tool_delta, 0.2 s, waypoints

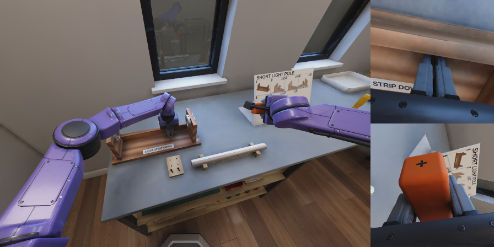R 323 339 426, 26 55 79, 0 -82 57, 46. L -84 565 485, 0 100 0, 96 0 27, 8. Base. Head 0 45. Camera 605, 0 71 71, 100 0 0

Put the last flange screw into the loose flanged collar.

R500500499500500500490 L500504479499500483492 B500500500
